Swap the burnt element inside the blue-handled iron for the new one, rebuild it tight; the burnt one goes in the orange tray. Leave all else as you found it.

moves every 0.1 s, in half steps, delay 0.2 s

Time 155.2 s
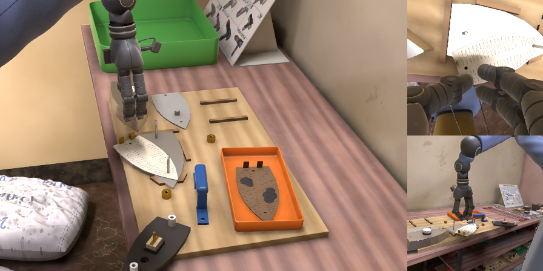C532 R469679555510598484538481410002t500487676i515512678m485511677e485542475

R484510506496468501500
R488516505498474501500
R495514503500482502500
Ri500501500
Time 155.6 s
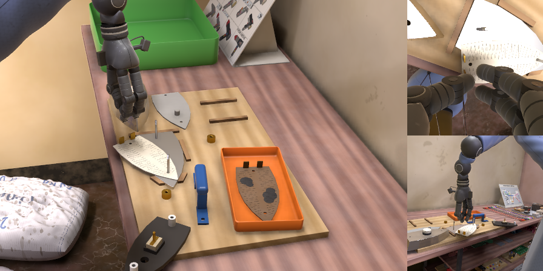C532 R466681557513598484561479424002t500487676i515511678m485512678e484541481

R498498501
hold
hold
hold
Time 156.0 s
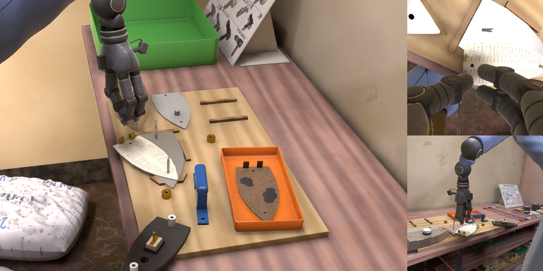C532 R466682557513598484564480426003t500487676i515512678m485512678e484542481

R498512501
R498528501499502498500
R497534503
R497532503e512520519
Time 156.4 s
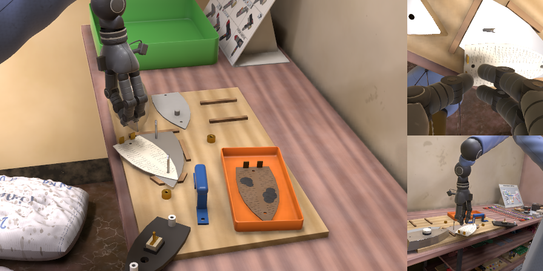C532 R465684557513598484564479426003t500487676i515512678m485512678e485542481

R498530501e511518513
R498528500
R498524501
R498522501
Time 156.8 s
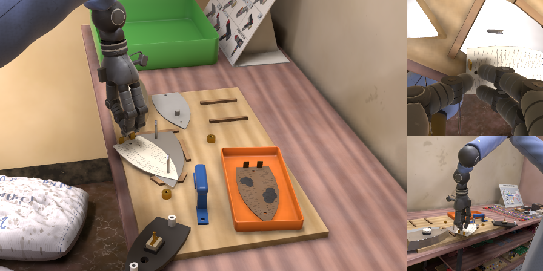C532 R466691557514598484563478426003t500487676i515512678m485512678e487546486

R498518501
R496514501
R498508501
hold
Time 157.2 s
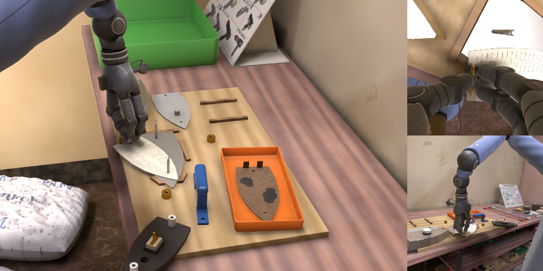C532 R466696557514598484563478426003t500487676i515512678m485512678e489550489

hold
hold
Rt500504500i500495500m500495500
hold
R496496501t500505500i500495500m500495500
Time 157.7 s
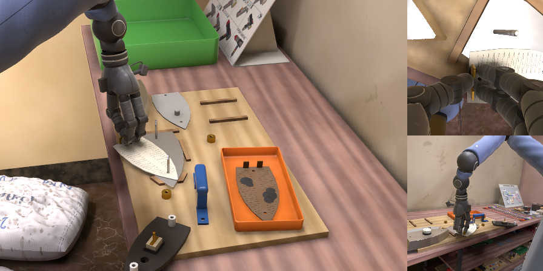C532 R466697557514598484563478426003t500487676i515512678m485512678e489550489

R496492501498502500500t500502499i500498499m500498499
R496486499497502497500t500506497i500495497m500496497
R498480501t500509495i500492496m500492496
R498478501t500509495
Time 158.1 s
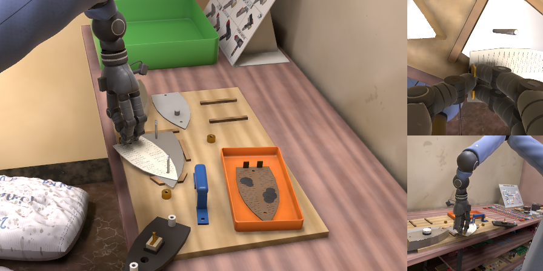C532 R465696557514598483563478425000t500490677i515509678m485509678e489550489

R498478500t500509496i500492497m500492497
R498484500
hold
R498496501
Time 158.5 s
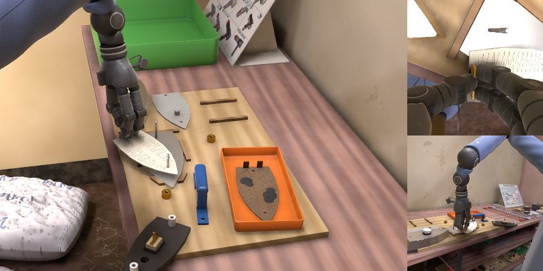C532 R466692557515597482563477426000t500491675i515507678m485507677e487547488

hold
hold
R496490501
R498484501
R498478501e492488490
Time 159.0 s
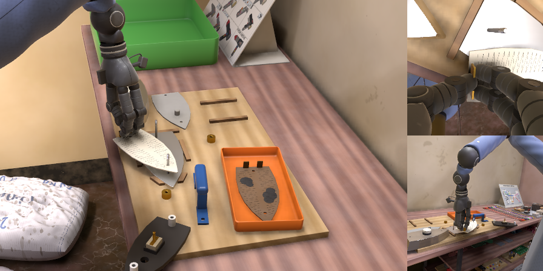C532 R465691557515597482563477426000t500491675i515507678m485507677e487547488

R498478501500500502500e493488486
R498474501501500502500e500490475
R500474500505500503500e504494464
R500474498507500506500
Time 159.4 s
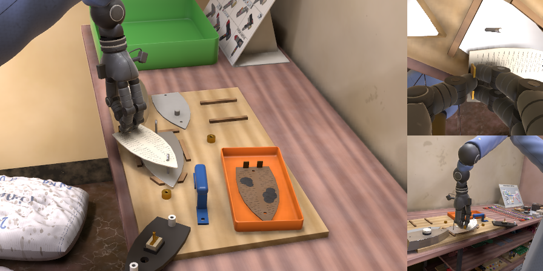C532 R465688557514597483563478426000t500491675i515507678m485507677e485544486

R502476499508502508500
R507480504506506508500
R512488509505512505500
R519494517501518502500
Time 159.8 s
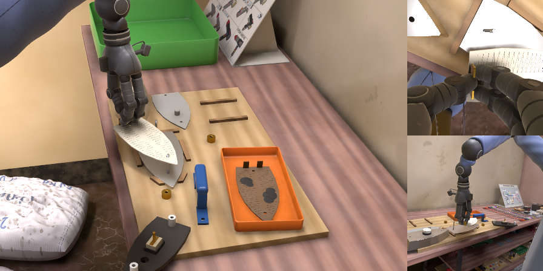C532 R466683557510599488563485424000t500491675i515507678m485507677e486543477

R524496520500524500500
R532496522500528500500
R536498521500530500500
R539498519500532498500e509512506
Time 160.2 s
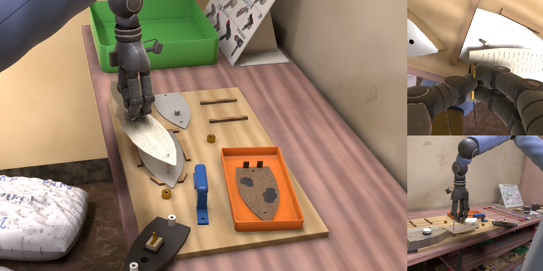C532 R472682561505599488549487414000t500491675i515507678m485507677e489547475

R537498517500530498500e506510508
R532496514500526498500
R524498510498520500500
R513498505
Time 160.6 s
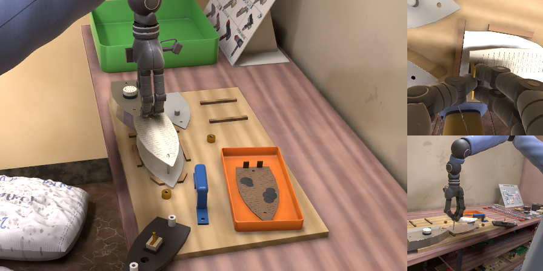C532 R479682564503599488532487406000t500491675i515507678m485507677e490548476

R501498502500504498500
hold
hold
hold
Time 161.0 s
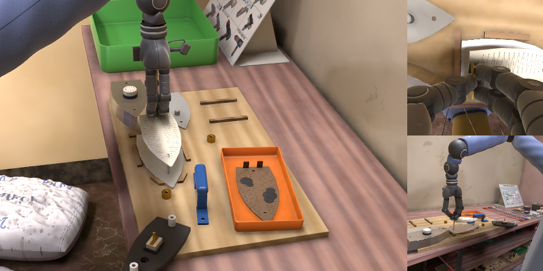C532 R482682565503599487525487404000t500491675i515507678m485507677e491549477

R497498503498498500500
R497500503496498499500
R497504503494500499500
R497506503494500499500
